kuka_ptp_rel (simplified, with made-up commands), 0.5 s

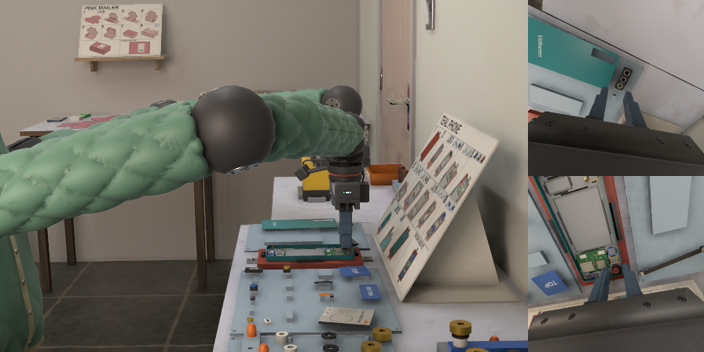R joints 107 -13 -101 74 -71 80 -108, 669 405 855, 0 0 -100, -20 98 0, 24. L joints 128 83 -119 108 98 -95 -43, 639 605 889, 2 -4 -100, 92 38 0, 28. Torso joints 448. Camera 856 -1072 1269, -23 96 -19, 97 23 -3

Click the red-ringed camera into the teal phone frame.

R: PTP_REL {A1 0.22, A2 -0.03, A3 0.28, A4 -0.15, A5 0.22, A6 0.37, A7 -0.07}
R: GRIP(0.0)
